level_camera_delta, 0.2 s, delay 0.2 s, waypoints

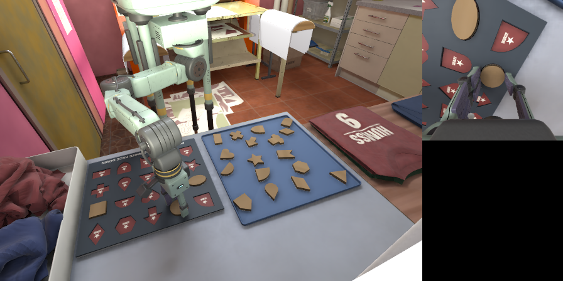R -121 527 348, 0 100 0, 64 0 -77, 48. Base. Camera 558, -3 65 76, 100 5 0

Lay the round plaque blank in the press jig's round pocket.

R500500500500499500506 B500499500
